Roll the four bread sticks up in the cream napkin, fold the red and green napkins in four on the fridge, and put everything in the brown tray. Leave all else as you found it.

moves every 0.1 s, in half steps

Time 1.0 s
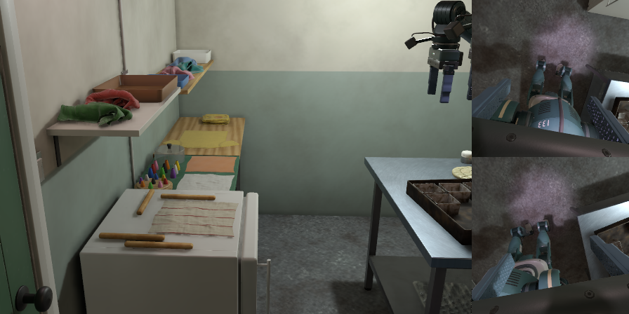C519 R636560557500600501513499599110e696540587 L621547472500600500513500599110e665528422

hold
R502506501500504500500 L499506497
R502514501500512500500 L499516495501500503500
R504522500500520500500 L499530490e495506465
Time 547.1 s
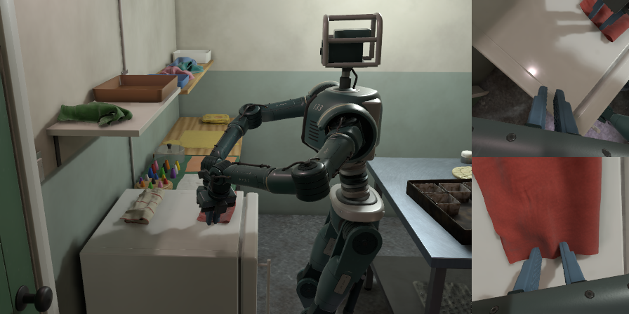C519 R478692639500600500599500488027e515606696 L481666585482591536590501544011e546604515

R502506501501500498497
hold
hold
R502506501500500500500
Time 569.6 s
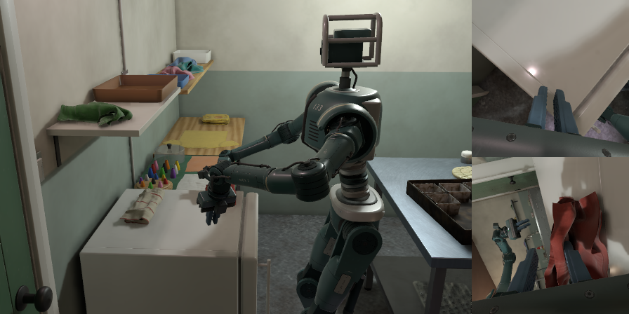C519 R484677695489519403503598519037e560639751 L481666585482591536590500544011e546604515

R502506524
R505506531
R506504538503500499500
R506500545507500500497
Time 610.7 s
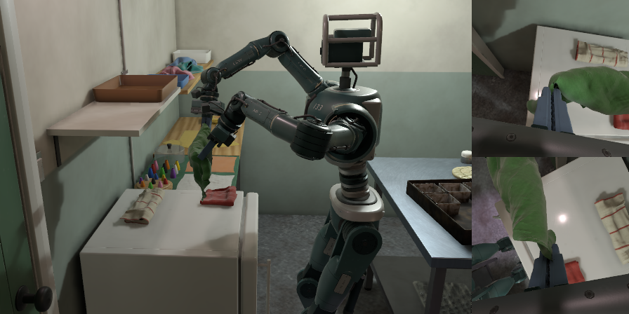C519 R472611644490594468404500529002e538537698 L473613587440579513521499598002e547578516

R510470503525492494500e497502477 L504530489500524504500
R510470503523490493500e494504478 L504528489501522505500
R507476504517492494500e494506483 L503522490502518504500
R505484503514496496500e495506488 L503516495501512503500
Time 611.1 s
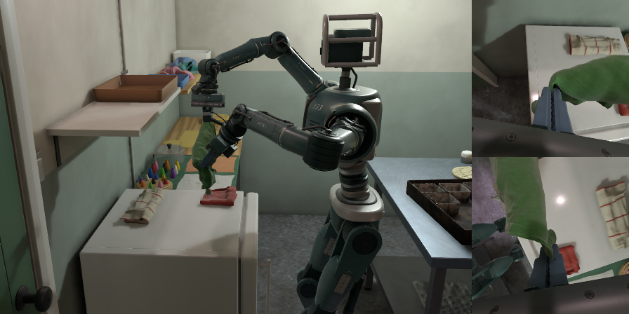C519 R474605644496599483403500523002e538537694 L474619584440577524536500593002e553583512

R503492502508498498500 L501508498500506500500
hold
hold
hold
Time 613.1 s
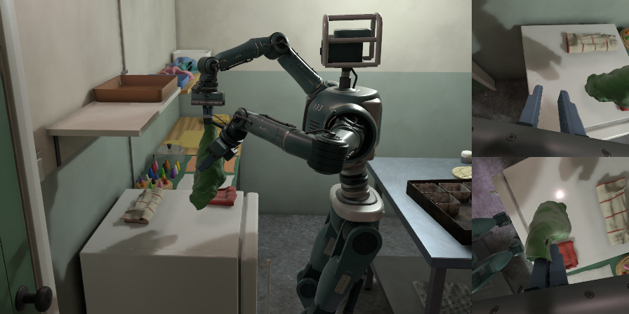C519 R475604645497599487402500522002e537538693 L475620584441576527541500591028e555585511

L506502494503512506518
L511510493507520509500
L517518491508528510512
L520528489509530512500
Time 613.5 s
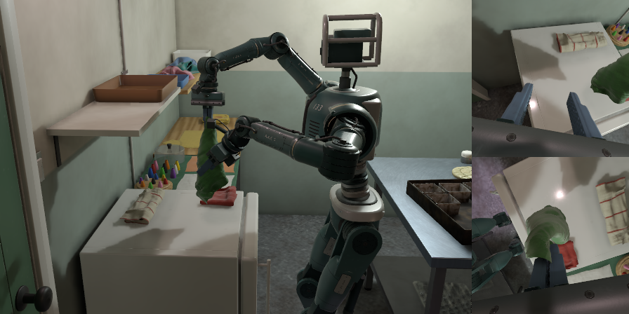C519 R475604645497599487402500522002e537538693 L477622582441571538554499584055e563589508

L522534490508530514511
L520536493511530513500
L517538498511530513505
L511538504512528514500
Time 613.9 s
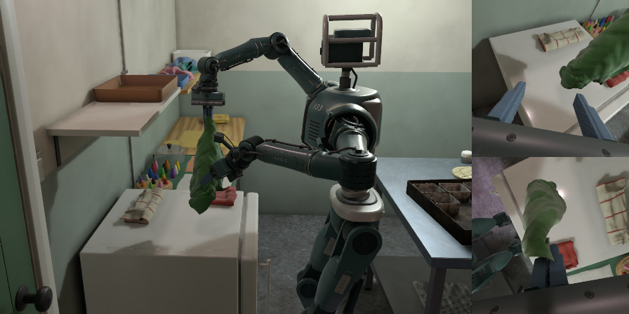C519 R475604645497599487402500522002e537538693 L481629581445562556571499570071e573593506

L510538511515526514505
L510542518516526512500
L510546522516526512505
L510548527516526512500
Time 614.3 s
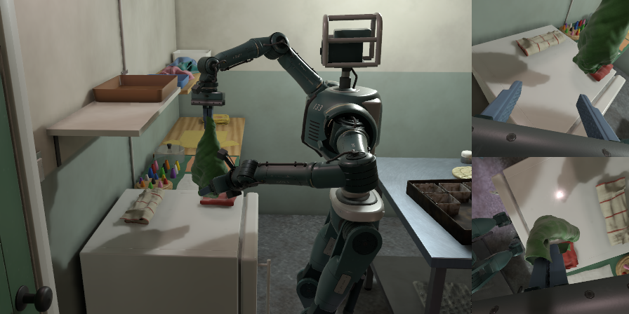C519 R475604645497599487403500522002e537538693 L484638585453549573583498555081e572595506

L509546528516526512500
L506534525513518510500
L504522516508512507500
L505514512504508505500
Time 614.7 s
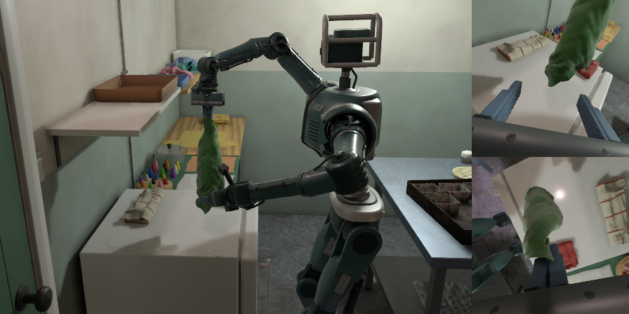C519 R475604645497599487402500522002e537538693 L485646589461539583590499543081e566596507

L503508506502504504503
hold
hold
hold
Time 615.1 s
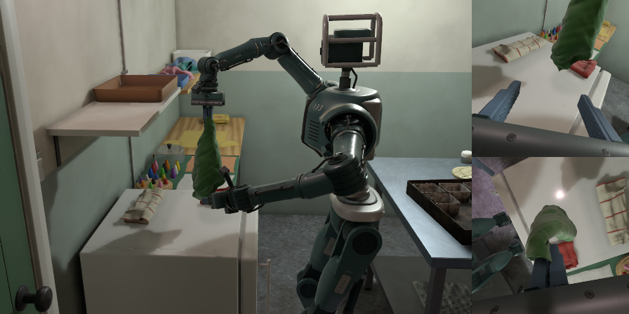C519 R475604645497599487402500522002e537538693 L485647590462537585591500541084e565597507

hold
hold
hold
hold
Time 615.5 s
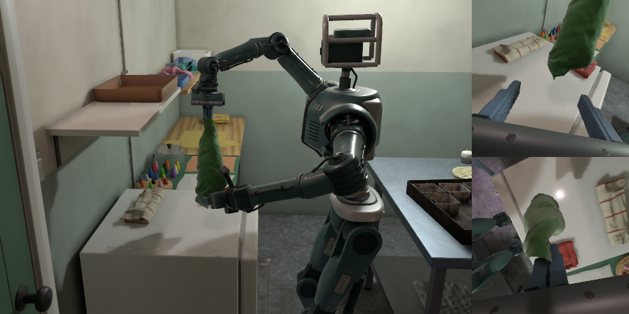C519 R475604645497599487402500522002e537538693 L485647590462537584591500541084e565597507

hold
hold
hold
hold
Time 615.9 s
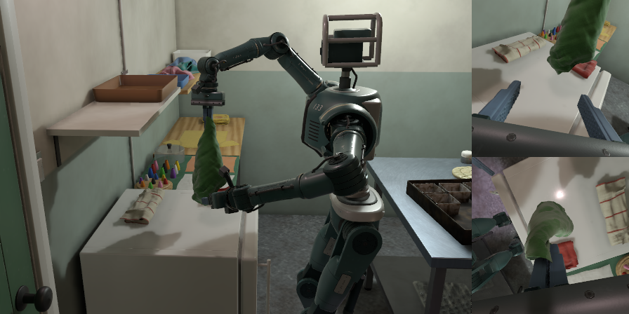C519 R475604645497599487402500522002e537538693 L485647590462537584591500541084e565597507

hold
hold
hold
hold
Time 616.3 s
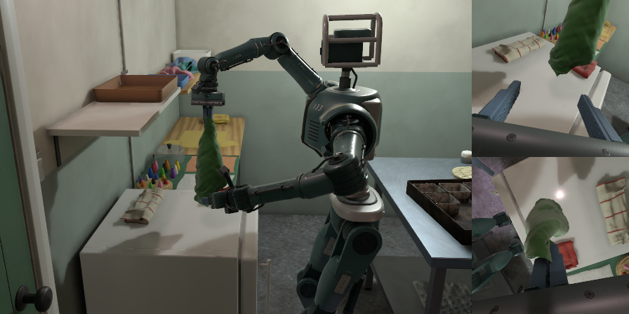C519 R475604645497599487402500522002e537538693 L485647590462537584591500541084e565597507

hold
hold
hold
hold
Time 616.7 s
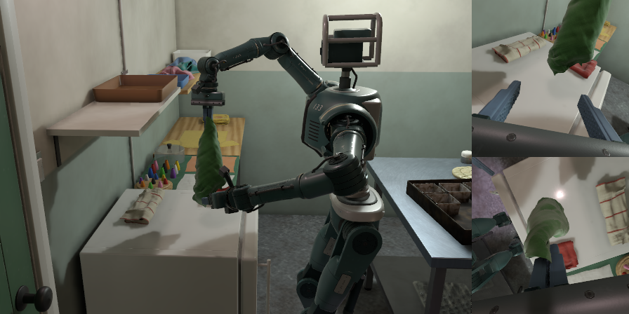C519 R475604645497599487402500522002e537538693 L485647590462537584591500541084e565597507

hold
hold
hold
hold
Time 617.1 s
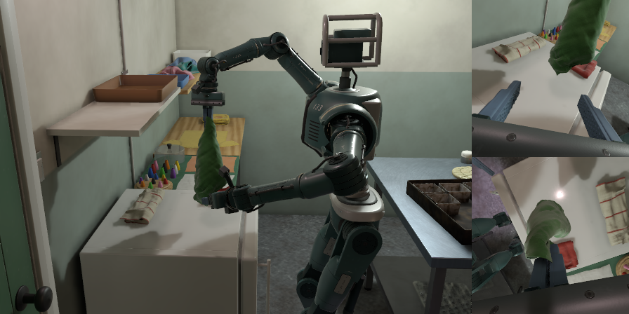C519 R475604645497599487402500522002e537538693 L485647590462537584591500541084e565597507

hold
hold
hold
hold
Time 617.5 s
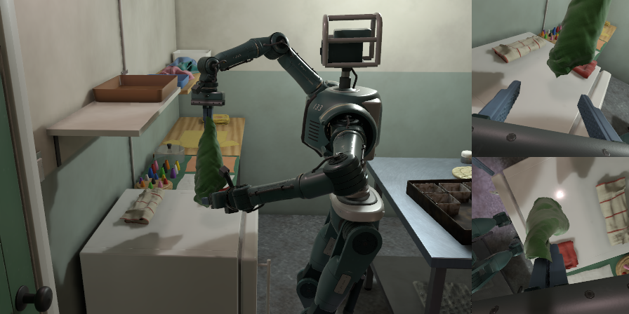C519 R475604645497599487402500522002e537538693 L485647590462537584591500541084e565597507

hold
hold
hold
hold
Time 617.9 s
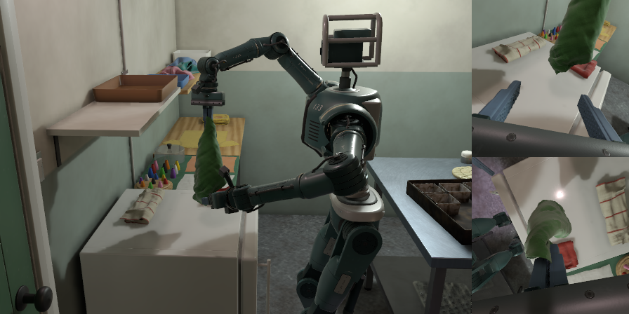C519 R475604645497599487402500522002e537538693 L485647590462537584591500541084e565597507

hold
hold
hold
hold
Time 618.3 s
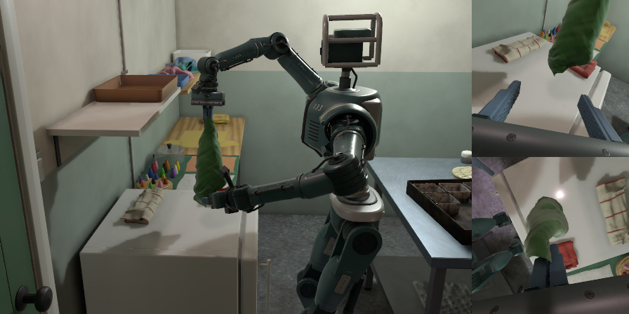C519 R475604645497599487402500522002e537538693 L485647590462537584591500541084e565597507

hold
hold
hold
hold
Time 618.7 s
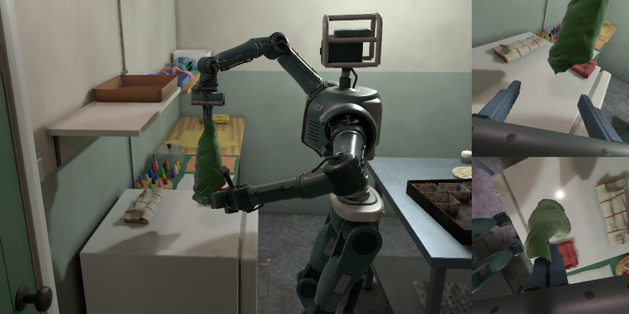C519 R475604645497599487402500522002e537538693 L485647590462537584591500541084e565597507

hold
hold
hold
hold
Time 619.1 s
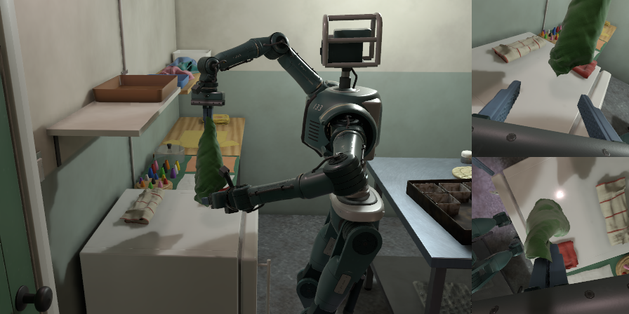C519 R475604645497599487402500522002e537538693 L485647590462537584591500541084e565597507

hold
hold
hold
hold
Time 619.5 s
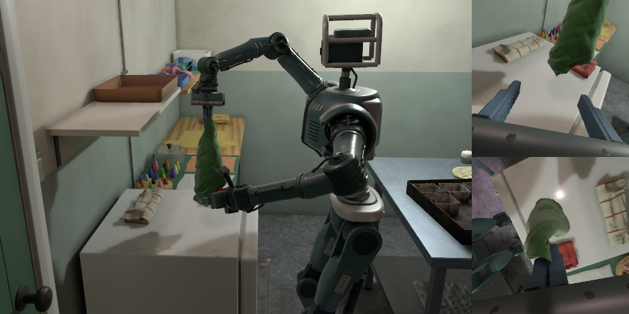C519 R475604645497599487402500522002e537538693 L485647590462537584591500541084e565597507

hold
hold
hold
hold
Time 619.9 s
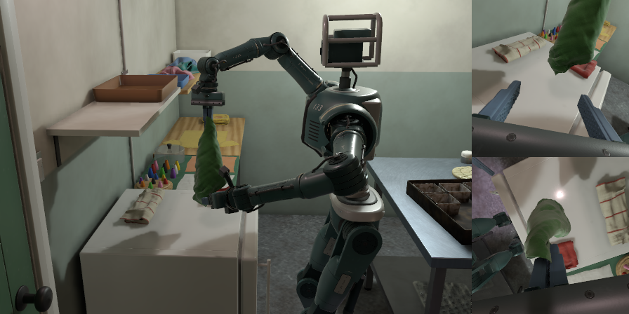C519 R475604645497599487402500522002e537538693 L485647590462537584591500541084e565597507

hold
hold
hold
hold
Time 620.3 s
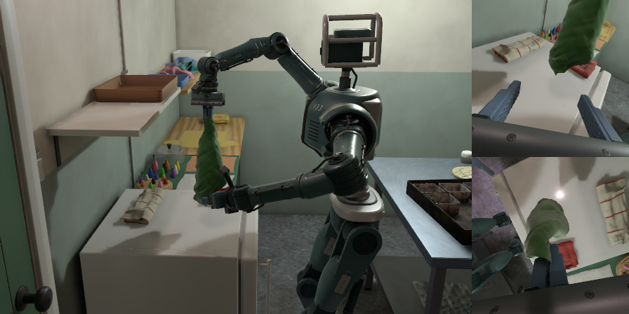C519 R475604645497599487402500522002e537538693 L485647590462537584591500541084e565597507

hold
hold
hold
hold
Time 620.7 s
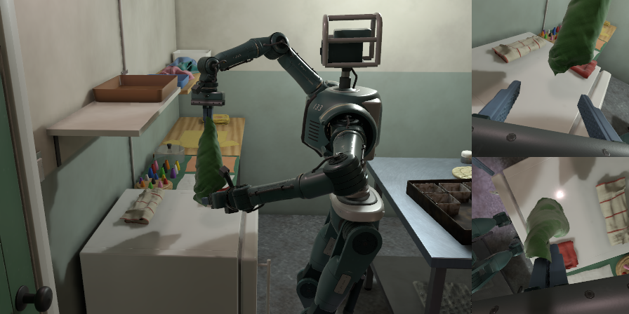C519 R475604645497599487402500522002e537538693 L485647590462537584591500541084e565597507

hold
hold
hold
hold
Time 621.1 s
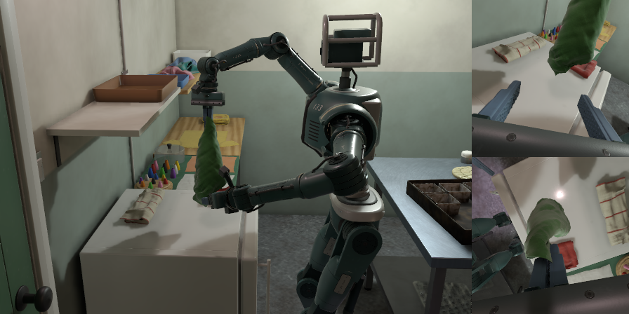C519 R475604645497599487402500522002e537538693 L485647590462537584591500541084e565597507

hold
hold
hold
hold
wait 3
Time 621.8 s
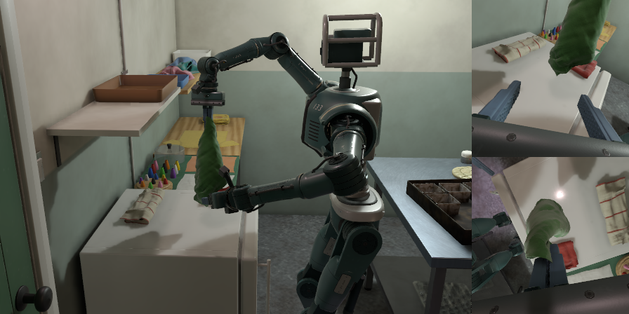C519 R475604645497599487402500522002e537538693 L485647590462537584591500541084e565597507

hold
hold
hold
hold
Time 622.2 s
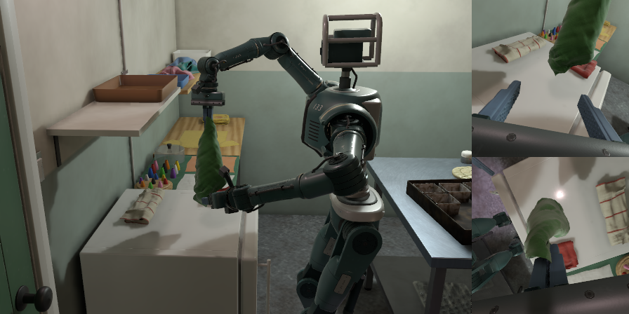C519 R475604645497599487402500522002e537538693 L485647590462537584591500541084e565597507

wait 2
R500500500500498500500
R500500500499492502500e493506512
R500500500499482502500e487512522
R500498500500472504500e485514526
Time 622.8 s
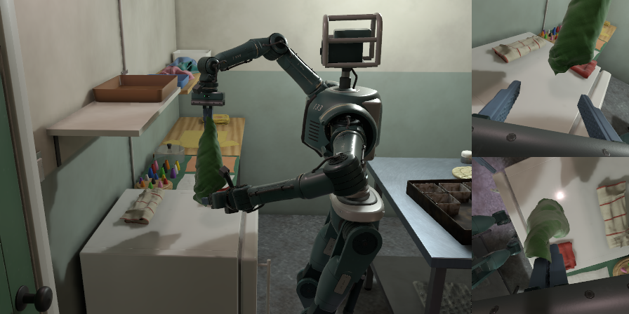C519 R475604645497599486401499516002e536539696 L485647590462537584591500541084e565597507

R498498499500466504500e485516526
R499498497499464506500e484520528 L500500500
R500498500499464506500
R500498500500462504500e489514519
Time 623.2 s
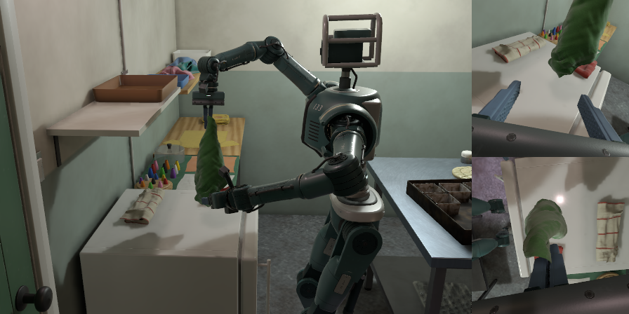C519 R475604645496599485401495490002e533542701 L485647590462537584591500541084e565597507

R500498500500462504500
R500500500499464506500
R500500500499464506500
R500498500501464505500
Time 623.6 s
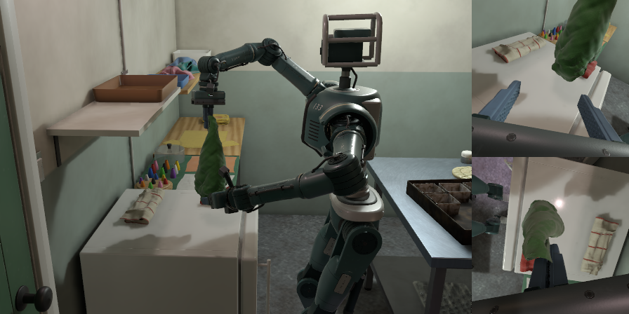C519 R475604645496599484407491464002e531545704 L485647590462537584591500541084e565596507

R500498500501464505500
R501500498499462506500
R501500498499464506500
R500498500499464506500
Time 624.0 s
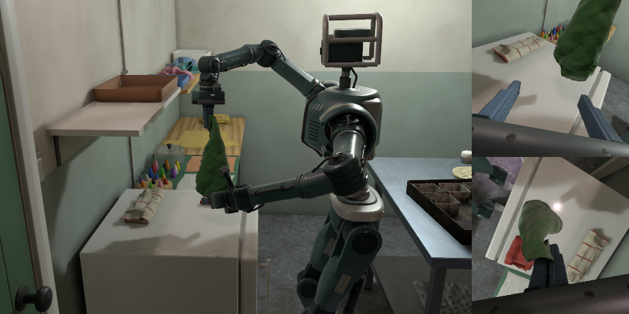C519 R475603645496598483421487440002e530546706 L485647590462537584591500541084e565597507

R500498500498464508500
R500500500497466510500
R498500499496466511500
R498498499496464511500
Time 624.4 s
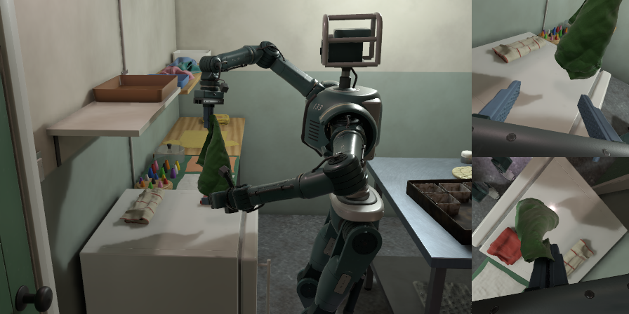C519 R475603645494598480441480422002e530548709 L485647590462537584591500541084e565596507

R500498500496464511500
R500500500494464510500
R500498500494466510500
R499498502497466510500
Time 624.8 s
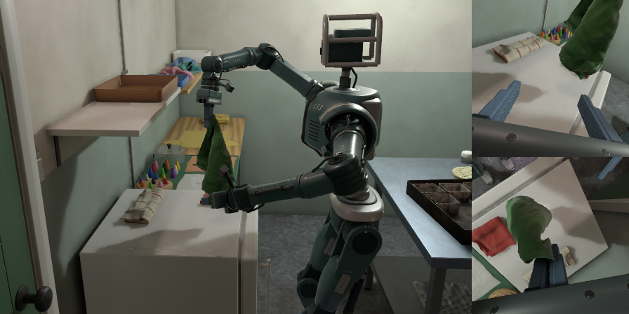C519 R474603645492596474465473410002e529550714 L485647590462537584591500541084e565596507

R500500500496464511500
R500500500496464511500
R500498500496466511500
R500500500496466511500
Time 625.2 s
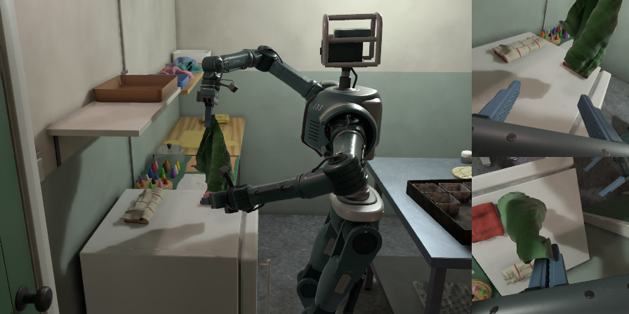C519 R474603645491595470492469405002e529552717 L485647590462537584591500541084e565596507

R500498500494466510500
R502498501495464509500
R503500499496466511500
R499500497493470517500
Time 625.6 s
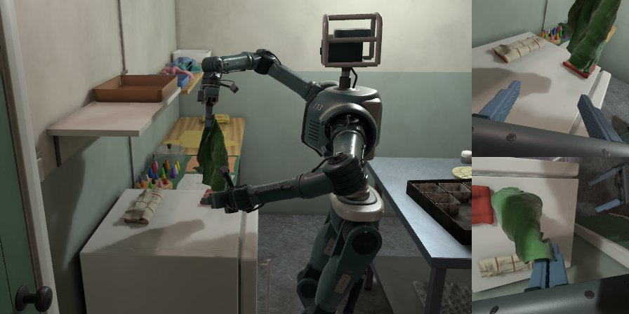C519 R475603645491593464519466408002e528556721 L485647590462537584591500541084e565596507

R499498497488472521500e507508527
R499498497487474522500
R500496496487474522500
R500498496487474522500
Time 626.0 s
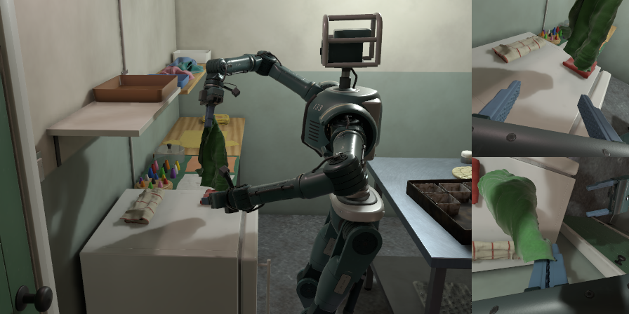C519 R474602644485587454543464417002e529558727 L485647590462537584591500541084e565597507

R499498497484474523500
R501500498484474523500
R502498497486474524500
R503498495487474522500
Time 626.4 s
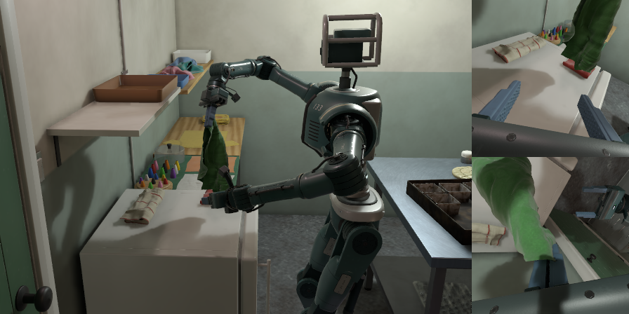C519 R475602644480579442564465431002e530564735 L485647590462537584591500541084e565597507

R503498495487474522500
R503498495487474522500
R503498495484474523500
R503498495484476523500
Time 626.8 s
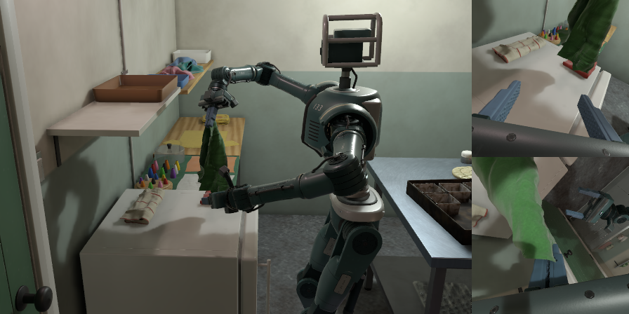C519 R475602642480569430581472448002e531571740 L485647590462537584591500541084e565597507

R502498497482480522500
R503498495479486525500
R501498494474494524500
R501498494471496525500
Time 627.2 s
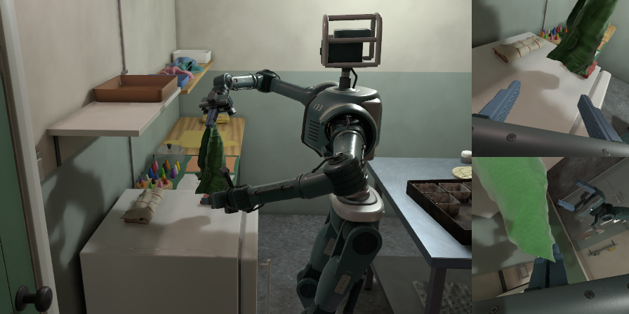C519 R476601641476553419590481461002e532580746 L485647590462537584591500541084e565597507

R501498494471496525500
R501500494471496525500
R503500495471494525500
R503500495472494523500
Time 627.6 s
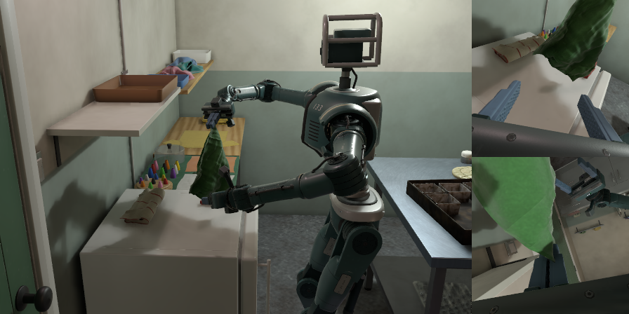C519 R476601640471530409594491467002e535593750 L485647590462537584591500541084e565597507

R503498495472496523500
R503500495477498519500
R501500498485498514500
R501500498493498508500
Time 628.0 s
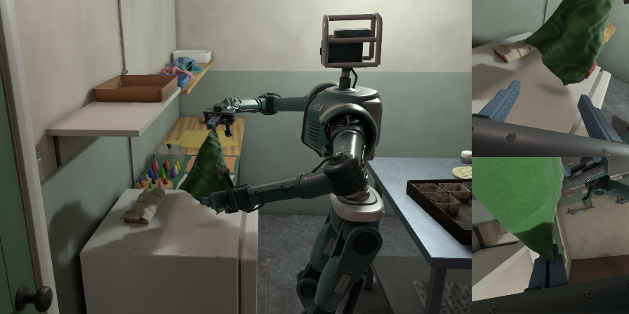C519 R476602640470512405595499469002e537607750 L485647590462537584591500541084e565597507

hold
hold
hold
hold
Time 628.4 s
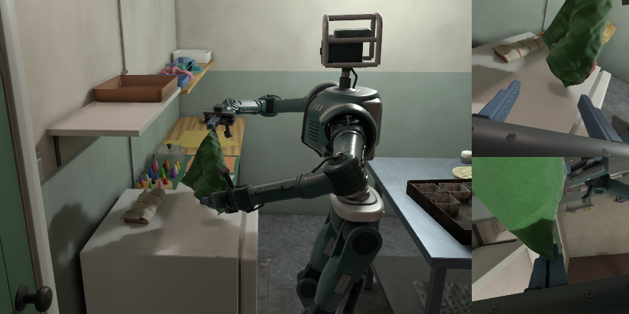C519 R476602639470511405595500470002e537608750 L485647590462537584591500541084e565597507

hold
hold
hold
hold
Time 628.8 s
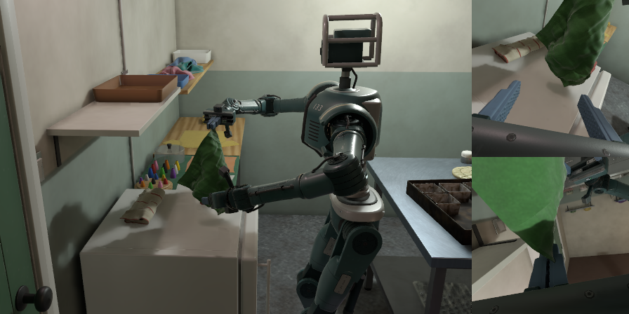C519 R476602639470511405595500470002e537608750 L485647590462537584591500541084e565597507

hold
hold
hold
hold
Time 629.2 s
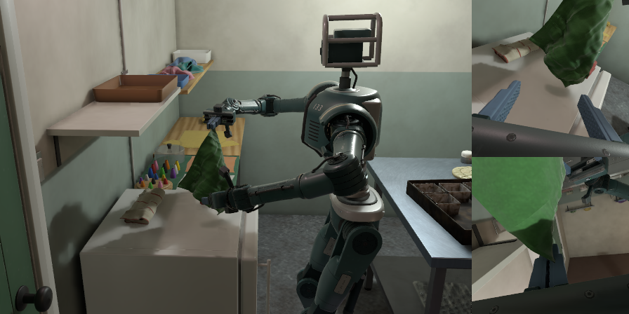C519 R476602639470511405595500470002e537608750 L485647590462537584591500541084e565597507

hold
hold
hold
hold
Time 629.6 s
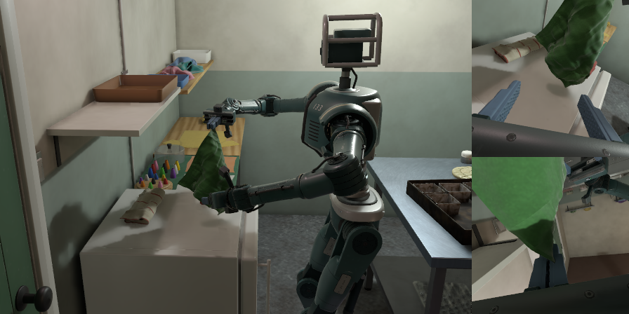C519 R476602639470511405595500470002e537608750 L485647590462537584591500541084e565597507

hold
hold
hold
hold
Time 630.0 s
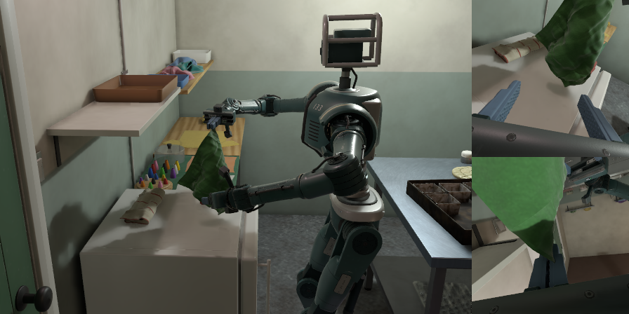C519 R476602639470511405595500470002e537608750 L485647590462537584591500541084e565597507

hold
hold
hold
hold
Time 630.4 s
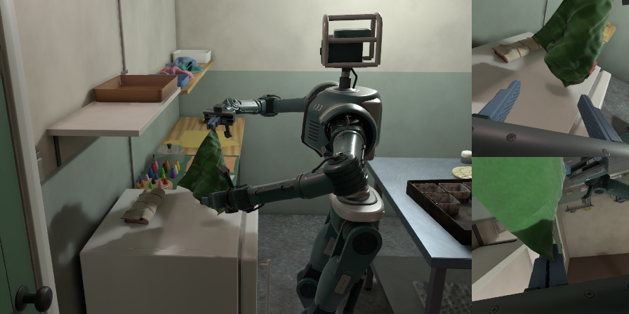C519 R476602639470511405595500470002e537608750 L485647590462537584591500541084e565597507

hold
hold
hold
hold
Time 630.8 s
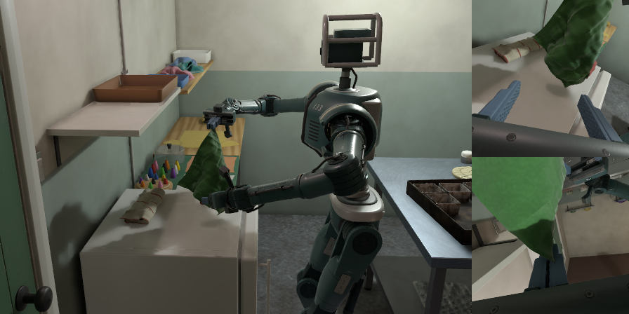C519 R476602639470511405595500470002e537608750 L485647590462537584591500541084e565597507

hold
hold
hold
hold
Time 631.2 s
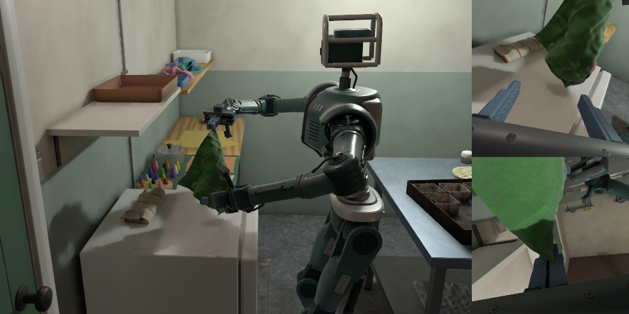C519 R476602639470511405595500470002e537608750 L485647590462537584591500541084e565597507

hold
hold
hold
hold
